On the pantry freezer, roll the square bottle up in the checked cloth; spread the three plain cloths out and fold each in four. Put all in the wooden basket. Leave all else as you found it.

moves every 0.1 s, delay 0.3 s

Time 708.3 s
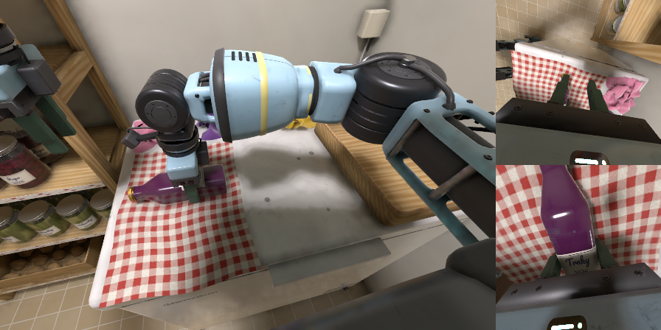C548 R471593315500600500477500597056e549535314 L424556313500600500473500596035e385509247

hold
R500498500
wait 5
R500500500500500500521
hold
hold
hold
hold
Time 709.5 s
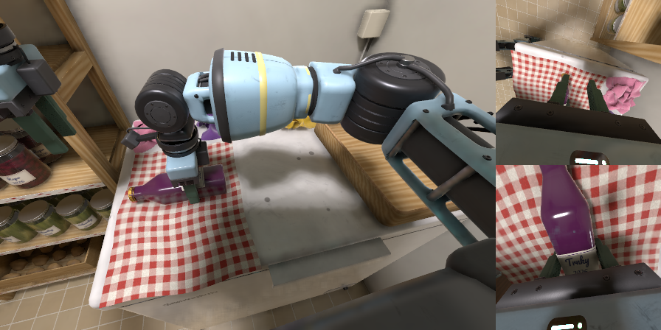C548 R471593315500600500477500597057e548536314 L424555313500600500473500596035e385509247

hold
hold
hold
hold
hold
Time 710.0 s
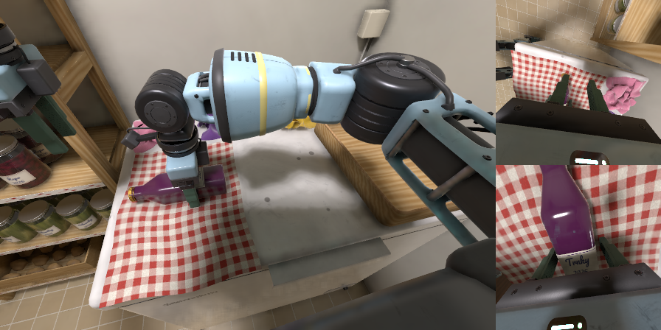C548 R471593315500600500477500597076e548536314 L424556313500600500473500596035e385509247

R500493500 L500501501
R500484500 L501504502500501500500
R501476500 L503508505500502500500
R501472500500500500496 L504511508500502500500
R502475502 L505516514500502500500
R504483504501500501490 L507519519500502500500
R507491514 L508519520
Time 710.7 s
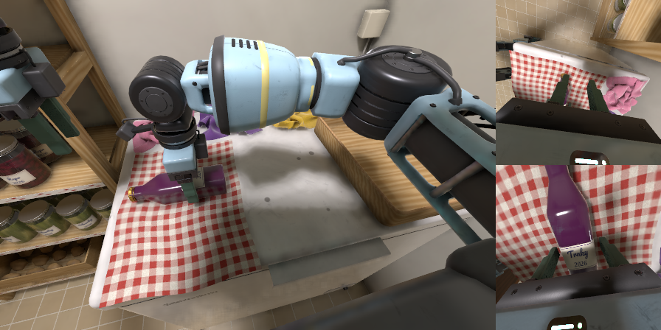C548 R471587315500600500477500597076e549533314 L424557314500600500475500597035e386509248

R510497524500500500494 L508516520
R512500529e508498501 L506514519
R512501530500500500494 L505513517
R511500529 L505512515
R512501529500500500492 L505513515
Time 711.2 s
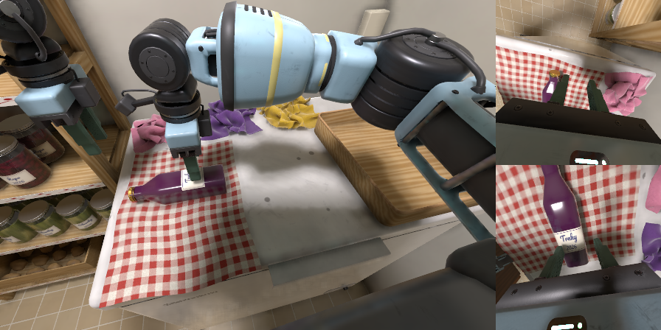C548 R474579321499600501477499597056e551529314 L428566324500600500477500597035e391514256

R512500530 L505512515
R512501529500500500494 L505514514
R511502527 L505519513
R510505524 L504524512
R508513520 L503527510
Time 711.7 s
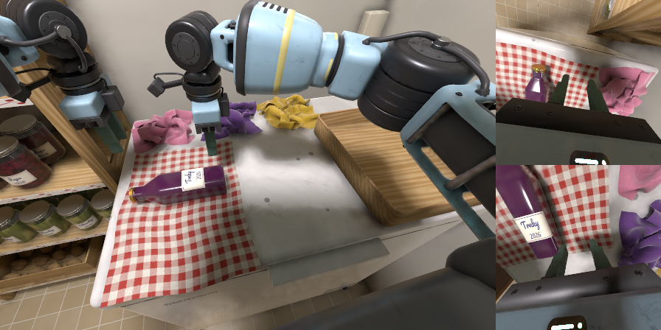C548 R480580338499600500477500597042e554531314 L431574333500600500477500597035e397519263

R506522516 L502527507
R504525511 L501525505
R502524506e500509501 L501520503
R501519503 L501515501e501506502
R501513501 L500510500e501501501
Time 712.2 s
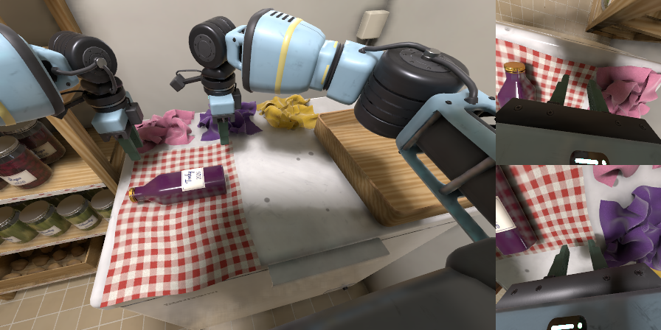C548 R485586350499600500477500597036e554535315 L433587338500600500477500597035e402526268

R501506501501500500500 L500504501
hold
hold
R499500499
hold
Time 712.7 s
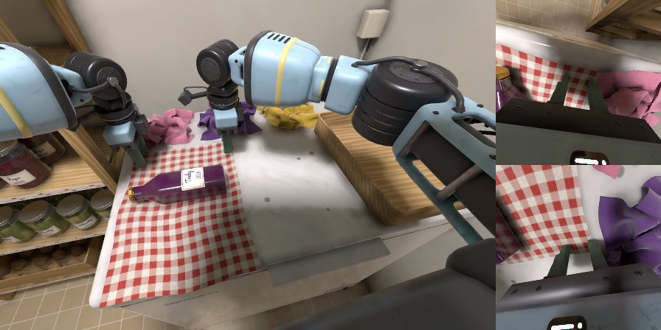C548 R486594352499600500477500597036e554538315 L433594339500600500477500597035e403528269

R497501499 L500501499
R494503498499500499500 L500503499
R495503498 L500504499
R499503500 L500503500
R500503501 L500503500
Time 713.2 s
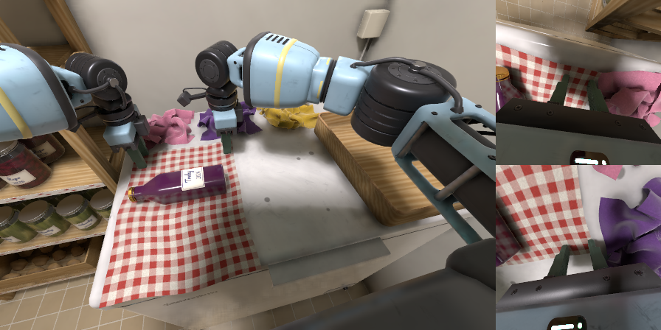C548 R485594351500600500477500597036e554538315 L433594339500600500477500597035e403529269

R500504500
R500504500 L500504500
hold
hold
hold
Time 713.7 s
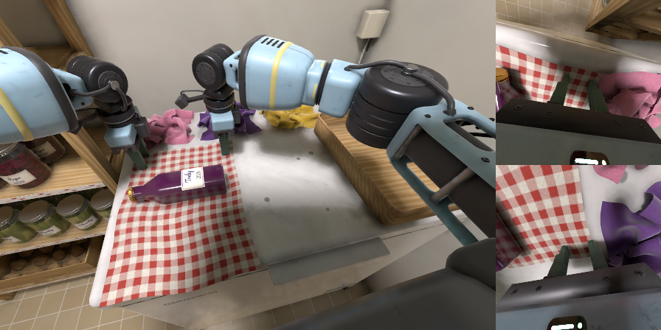C547 R484595351500600500477500597036e552539315 L433595339500600500477500597035e402529270

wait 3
R500503500500500500495 L500504500500500500497
hold
R500504499499500500490 L500504499499500500494
R501503499499500500496 L500504499
R501504499500500500497 L500504499500500500496
hold
R501503499499500500493 L500504498499500500496
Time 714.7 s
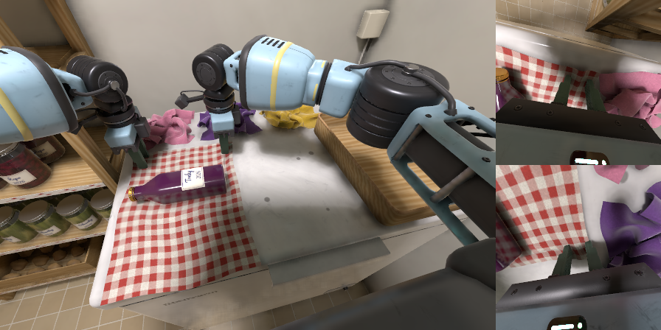C547 R484595351500600500477500597026e552539315 L433595339500600500477500597028e402529269

hold
R501504499500500500497 L500504499500500500496
L500504498
R501503499500500499495 L500504498499500500495
R501503499
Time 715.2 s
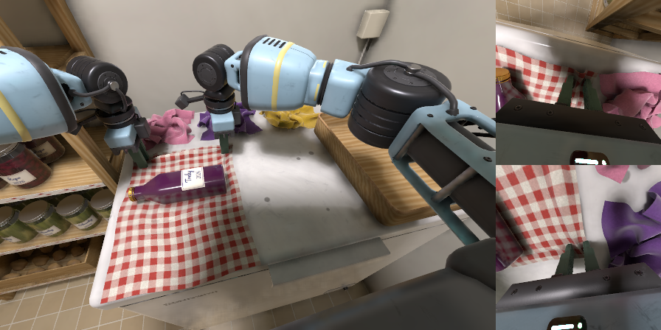C548 R484595350500600500477500597016e553539315 L433595338500600500477500597016e402529269

R501504499499500500497 L500504499500500500497
L500504498
R501504499500500500497 L499504498499500500497
hold
R501503500 L500504499
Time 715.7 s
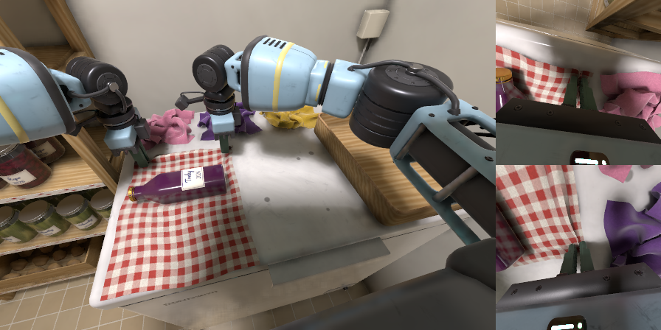C547 R484595350500600500477500597008e554539315 L433595338500600501477499597008e401529269

R501504499
L499504498
hold
hold
R501503500
hold
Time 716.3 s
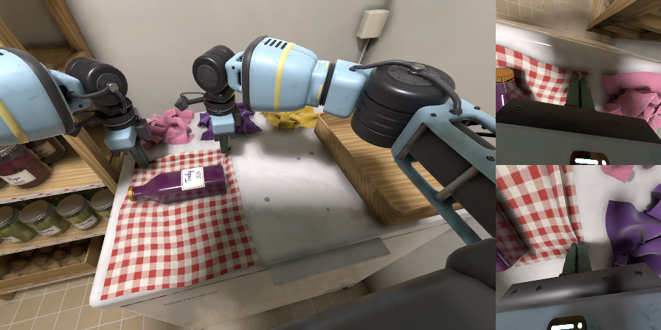C548 R484595349500600501477499597002e554539315 L434595337500600500477500597002e401529268

hold
R501499500501500500500 L499500499501500501500
R502494499502500500500 L499495498502500501500
R502487498503500500500 L500488497503500501500
R502482495504500501500 L500482495505500502500
R501481493505500501500 L501482493505500502500
R501482492506500501500 L502483492505501501500
